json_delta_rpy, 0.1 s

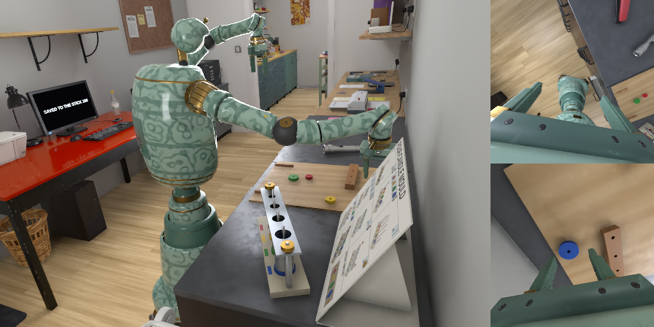R 515 -609 67, 12 10 -99, -56 83 2, 60. L 475 111 368, 0 0 -100, 0 -100 0, 110. Base. Camera -294 -1334 569, 38 84 -38, 89 -44 -8

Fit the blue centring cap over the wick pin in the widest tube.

{"right": {"position": {"x": 1.4, "y": 0.2, "z": -4.7}, "rotation": {"roll": 0.0, "pitch": 0.1, "yaw": -0.2}}}
